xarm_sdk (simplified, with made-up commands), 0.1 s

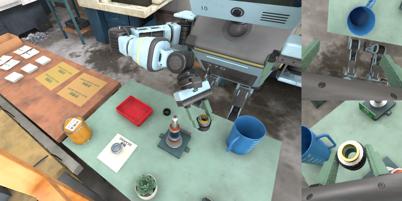R 502 41 170, 34 63 -70, 88 -47 0, 47. L 384 199 306, 0 0 -100, 0 -100 0, 110. Base. Camera 823 114 625, -49 -45 -74, -59 80 -9
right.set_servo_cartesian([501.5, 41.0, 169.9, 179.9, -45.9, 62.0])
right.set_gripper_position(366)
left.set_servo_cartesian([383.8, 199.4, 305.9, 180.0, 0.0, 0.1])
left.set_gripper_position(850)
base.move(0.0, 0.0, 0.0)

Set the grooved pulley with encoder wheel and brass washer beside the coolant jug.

right.set_servo_cartesian([492.8, 55.2, 132.3, 180.0, -46.0, 62.0])
right.set_gripper_position(289)
left.set_servo_cartesian([383.6, 199.5, 306.1, 180.0, 0.0, 0.1])
